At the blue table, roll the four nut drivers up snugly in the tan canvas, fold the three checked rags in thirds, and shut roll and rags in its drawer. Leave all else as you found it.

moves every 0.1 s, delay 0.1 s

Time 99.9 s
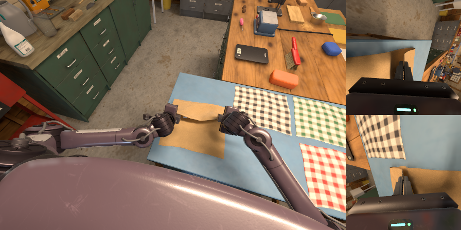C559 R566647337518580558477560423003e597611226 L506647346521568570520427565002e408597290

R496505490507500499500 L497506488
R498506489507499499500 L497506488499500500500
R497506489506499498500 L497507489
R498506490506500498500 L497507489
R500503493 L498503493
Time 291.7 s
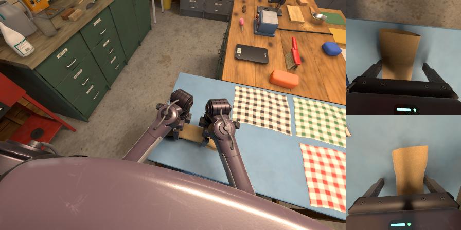C559 R542654319500600500471500404109e560621233 L511653328500600501529499596109e454621261

R502499506 L502499506
R502500506 L501499506
R501500505 L501500505
R501499505 L502500505
R502499506 L502499506
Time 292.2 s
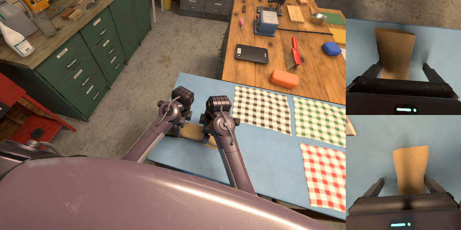C559 R543654323500600500471500404109e559620236 L513654332500600500529500596109e457621263

R502499506 L502499506
R502499505 L502499505
hold
R500500500
hold
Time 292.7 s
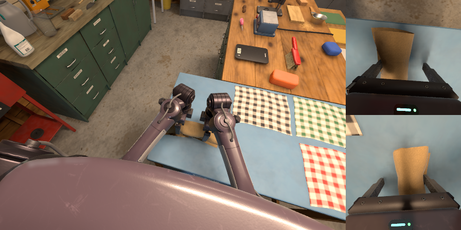C559 R544653325500600500471500404109e559620238 L514653334500600500529500596109e458620265

hold
R498496495 L498498496
R497493491 L497495492
R498488491 L497488491
R499482494502500500500 L498482494501500500500
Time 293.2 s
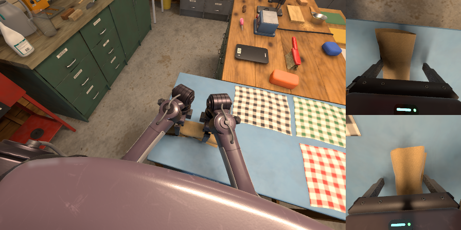C559 R543652323500600500471501404109e559620237 L513652332500600501529499596109e457620264

R499475498503500500500 L500476498502500499500
R500472501503500499495 L501472502503500499495
R503473507503500499500 L501472508503500499500
R507477515502500499480 L502476516502500500480
R511485524500500500500 L504486526
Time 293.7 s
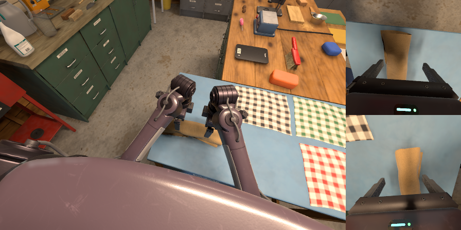C558 R544638325502600506471506404097e561620240 L513638335502600505528495596109e458620267

R514495532498500501485 L505496534499500500468
R515500535 L505500538498500500500
R515500534499500500485 L505500538498500501483
R515500533498500500500 L505500536
R515500533499500501485 L504500536499500500485
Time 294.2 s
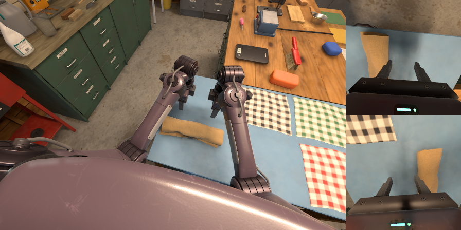C559 R552636343501600502471503404060e559614255 L516636354500600502529498596061e467614280

R514500533499500501500 L504500536498500500500
R514500531499500500500 L505500534
R508499519 L502500520500500500500
L500499505
hold
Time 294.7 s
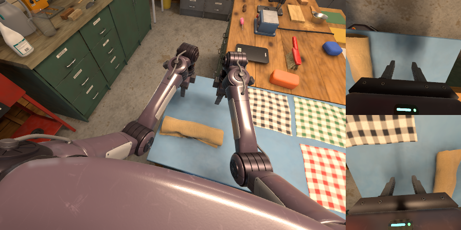C559 R558637357500600500471499404046e558605269 L518637369500600499529501596046e473605293

R500499497
hold
hold
R500499500
R500498500
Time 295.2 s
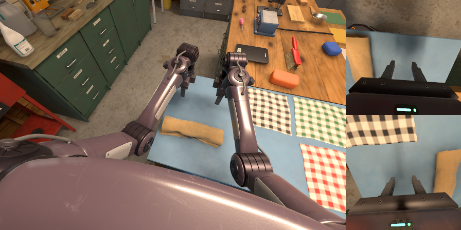C559 R559637358500600500471500404046e559605269 L518637370500600500529500596046e474605294

L500499499
R500499499
hold
hold
hold
B500495500
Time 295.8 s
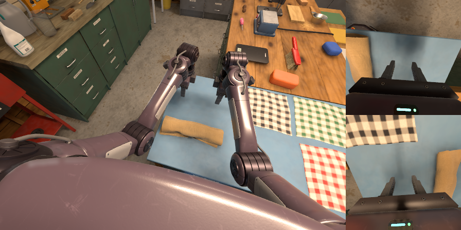C559 R559636358500600500471500404046e559605270 L518637370500600500529500596046e474605294

B499486500
B498475499
B497465498
B497457498
L502499498 B496451499
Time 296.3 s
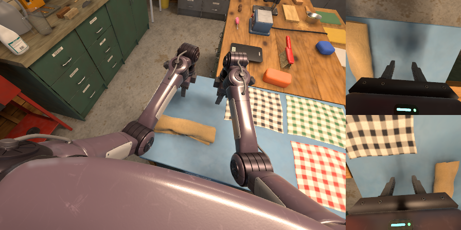C559 R560636357500600500471500404046e561605269 L519637369501600500529500596046e476605293

B496446499
B496442498
B496440498
B495439498
B495440498
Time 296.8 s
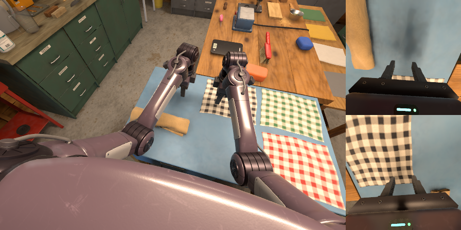C559 R559636358500600500471500404046e556605271 L518637370500600500529500596046e471605295

B496444498
L499499499 B496449498
B497455499
B497462499
B498471499
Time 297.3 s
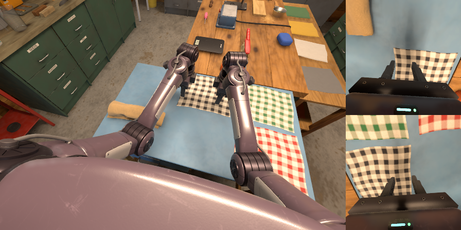C559 R558636358499600500471500404046e556605271 L518637370500600500529500596046e471605295

B498480499
B499490500
hold
hold
hold
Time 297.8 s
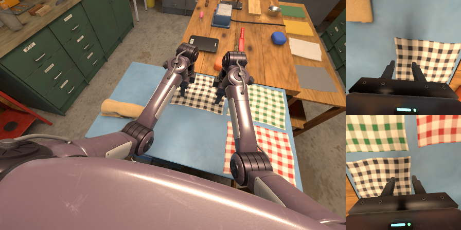C559 R558636358500600500471500404046e558605270 L517637370500600500529500596046e473605294

hold
hold
R504508508 L504507507
R506517518500499500500 L506516517500499500500
R507521522 L506520521
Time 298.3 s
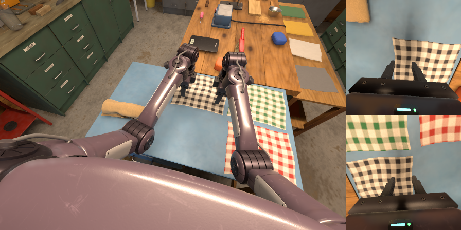C559 R560639361500600500471500404046e559604271 L519639373500600500528500596046e474604295

R506520522500499500500 L506519520
R505519517 L506518516501499500500
R504518511 L504517511
R503515506 L502514505
R501512502 L501512502
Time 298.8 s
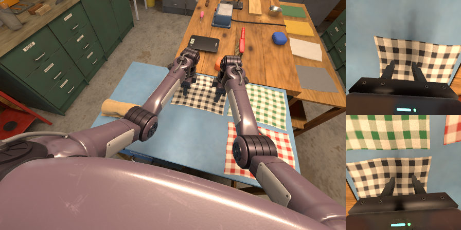C559 R563651370500600499472499404046e559596279 L522650382500600500527500596046e477596302

R500511500 L500511500
R500510499 L499510499
R500505498 L499506499
hold
hold
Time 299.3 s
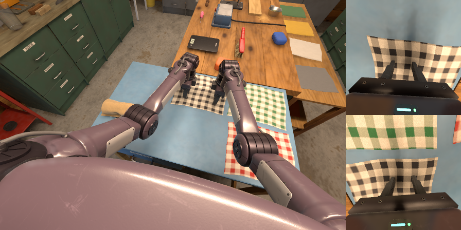C559 R563656371500600500472500404046e559594280 L522656383500600500527500596046e478595303

hold
R500499498
R500499498500499500500
L498499498
L498498497
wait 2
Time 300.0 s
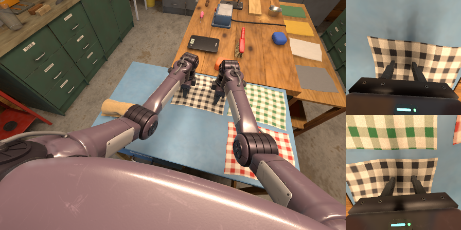C559 R563656371500600500473500404046e559594280 L522656383500600500527500596046e477595303

hold
R500500498
R500501498 L499500498
R500501498 L499501498
R500501498
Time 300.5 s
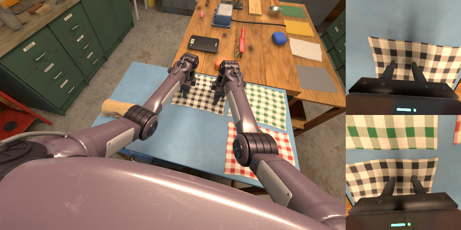C559 R563656371500600500473500404046e560594280 L522656382500600500527500596046e477595303

R500501498 L500500498
hold
R500502498500500500494 L499501499500500500495
L499501499
L499502499500500500494
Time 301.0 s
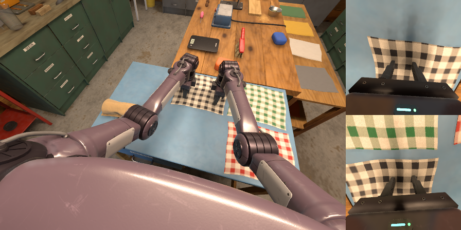C559 R563657372500600500473500404046e560594281 L522656383500600500527500596046e478595303

hold
hold
R500503499
R500503499500500500495 L499502498500500500495
hold
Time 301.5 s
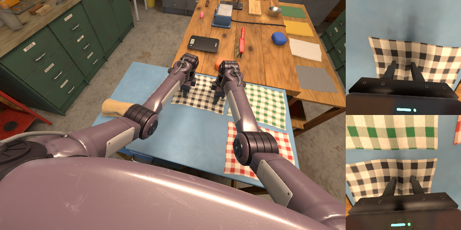C559 R564657372500600500473500404036e560594281 L522656383500600500527500596035e478595304

R499502498 L499503498
hold
R500502498500500500495 L499503498500500500494
hold
R500503498 L499502498
hold
R500503498500500500494 L499503498500500500495
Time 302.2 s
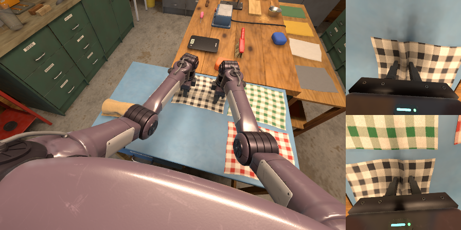C559 R563657372500600500473500404031e560594281 L522656383500600500527500596030e478595304

R500502498
hold
hold
R500503498500501500495 L499502498500500500495
hold
hold
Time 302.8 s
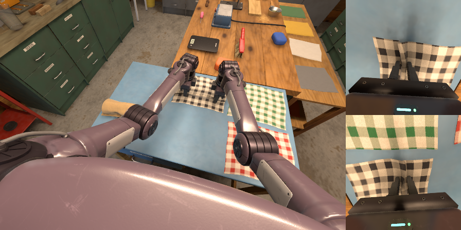C559 R564657372500600500473500404020e560594281 L522656383500600500527500596020e478595304

hold
R500502498500500500495 L499503499500500501494
hold
L499503498
hold
R500503498500500500495 L499502498500500500496
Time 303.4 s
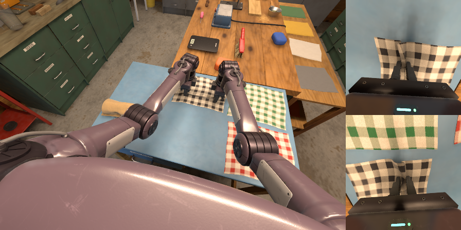C559 R563657372500600500473500404015e560594281 L522656383500600500527500596014e478595304

hold
R500502498 L499503498
hold
R500502498500500500496 L499503498500500500496
hold
R500503498
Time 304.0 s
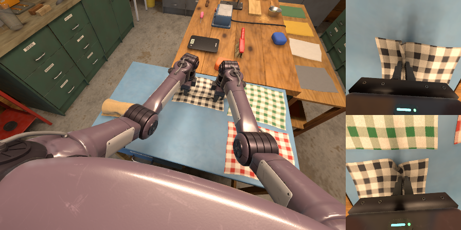C559 R563657372500600500473500404005e560594281 L522656383500600501527499596009e478595304

hold
R500502498500500500495 L499503498499500500495
hold
R500503498 L498503498500500500500
hold
hold
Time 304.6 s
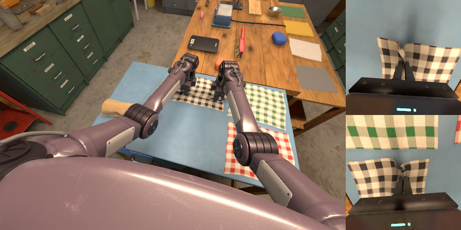C559 R563657372500600501473501404002e560594281 L522656383500600500527500596007e478595304

hold
L498504498
R500502498
hold
R500503498
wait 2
R500496497 L498496497
R500488496499500500500 L498489496
R500482497 L498483497
R499481496 L498481496
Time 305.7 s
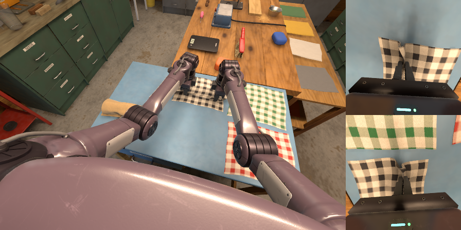C559 R563654371500600500473500404002e559595279 L522654382500600500527500596007e477596302

R499482495 L499482495
R500482496 L499483496
R500482497 L499483497
R499483497 L499483497
R499483495 L499483495
